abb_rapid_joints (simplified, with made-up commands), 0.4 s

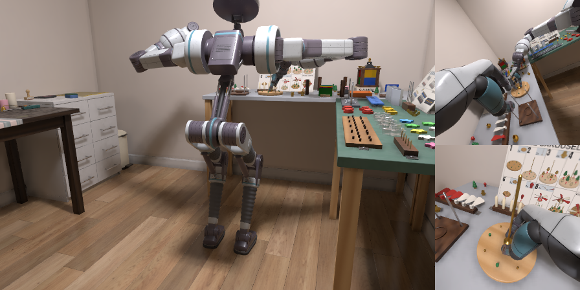R joints 128 61 -99 128 56 -49 84, 669 -103 841, -4 43 -90, 100 7 -1, 10, tips 21 37 153, 23 80 154, 9 55 79. L joints 100 75 -37 118 131 -68 -34, 573 241 1088, 7 -37 -93, -19 91 -38, 32, tips 21 -32 153, 30 -84 155, 6 -84 154. Torso joints 276. Base. Camera -1533 -490 1032, 91 33 -26, 34 -94 -2
T_ROB_R: MoveAbsJ [128.2,61.5,-99.3,128.4,56.0,-49.0,84.3], v10, fine, tool0;
T_ROB_R: g_MoveTo 9.9;
T_ROB_R: Set_thumb [20.8,37.3,152.6];
T_ROB_R: Set_index [23.4,79.8,154.1];
T_ROB_R: Set_middle [9.0,55.3,78.6];
T_ROB_L: MoveAbsJ [99.9,74.9,-37.0,118.5,130.6,-67.6,-34.0], v10, fine, tool0;
T_ROB_L: g_MoveTo 31.7;
T_ROB_L: Set_thumb [21.4,-32.0,153.0];
T_ROB_L: Set_index [29.7,-83.7,154.9];
T_ROB_L: Set_middle [5.9,-84.4,154.3];
Set_torso [276.4];
Set_base [0.0,0.0,0.0];

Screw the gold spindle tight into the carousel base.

T_ROB_R: MoveAbsJ [128.3,61.5,-99.2,128.5,56.2,-49.3,84.5], v10, fine, tool0;
T_ROB_R: g_MoveTo 12.0;
T_ROB_R: Set_thumb [20.7,36.6,152.5];
T_ROB_R: Set_index [23.4,81.4,153.9];
T_ROB_R: Set_middle [9.0,55.3,78.5];
T_ROB_L: g_MoveTo 31.4;
T_ROB_L: Set_thumb [21.3,-31.2,153.2];
T_ROB_L: Set_index [29.7,-83.9,155.0];
Set_base [0.0,0.1,0.0];
